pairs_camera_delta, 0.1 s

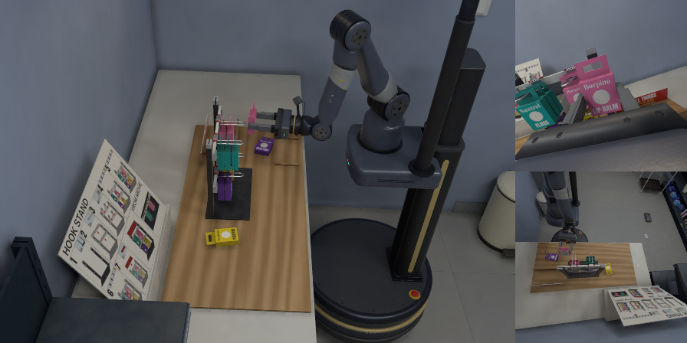R -12 -169 1799, -99 -11 8, 14 -64 76, 55. Base. Camera 1277, 3 -76 -65

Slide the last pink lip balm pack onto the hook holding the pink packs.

position x=+5 y=+46 z=-23 rotation rx=+1.3 ry=-3.6 rz=-4.9 grip=-2 | base forward=+0 left=+0 turn_left=+0.0
